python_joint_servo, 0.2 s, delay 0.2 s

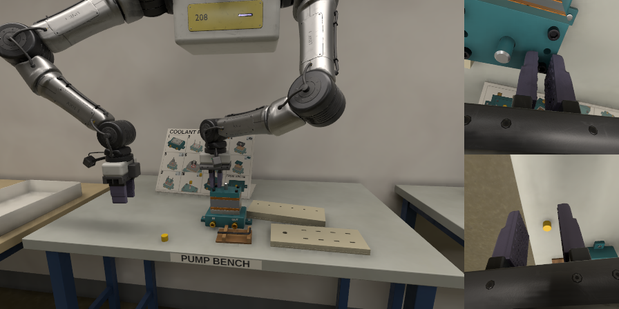R joints 46 53 -118 112 27 -53 -4, 220 -272 990, 0 0 -100, -100 -8 0, 34. L joints 35 3 -125 102 27 -79 -53, 70 -38 986, 0 0 -100, 4 -100 0, 12. Torso joints 708. Base. Camera 817 111 1240, -97 -13 -21, -13 99 -1
right.servo_j([0.798, 0.917, -2.065, 1.963, 0.478, -0.925, -0.069])
right.gripper.move(0.034)
left.servo_j([0.604, 0.052, -2.189, 1.781, 0.463, -1.386, -0.918])
left.gripper.move(0.012)
torso.move(0.708)
base.move(0.000, 0.000, 0.000)

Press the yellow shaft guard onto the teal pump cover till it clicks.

right.servo_j([0.794, 0.906, -2.062, 1.963, 0.478, -0.933, -0.063])
left.servo_j([0.608, 0.053, -2.187, 1.791, 0.466, -1.393, -0.917])
left.gripper.move(0.023)
